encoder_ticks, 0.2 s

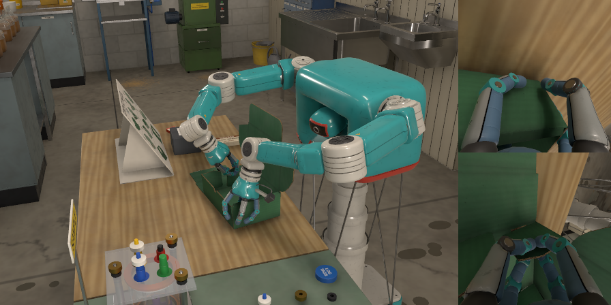R joints 85 29 -80 69 -59 97 98, 418 -80 61, -58 7 -81, -59 65 48, 0, tips 0 -6 120, 9 0 123, 0 6 122, -7 0 122. L joints 84 47 -84 106 -111 74 148, 499 153 37, 31 2 -95, 36 92 14, 33, tips 0 20 123, 24 0 124, 0 -26 124, -28 0 124. Torso joints 374. Base. Camera 911 1197 777, -32 -85 -43, -93 37 -3
3016,2378,1138,2838,1378,3151,3166,0,0,-6,120,9,0,123,0,6,122,-7,0,122,3009,2588,1088,3254,788,2893,3728,33,0,20,123,24,0,124,0,-26,124,-28,0,124,374,0,0,2048

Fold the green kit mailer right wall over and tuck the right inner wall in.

3015,2379,1139,2839,1378,3147,3164,0,-1,20,96,-30,1,83,-2,-33,74,31,1,79,3000,2589,1070,3288,709,2887,3770,16,0,14,119,11,0,118,0,-12,118,-11,0,117,374,0,0,2048
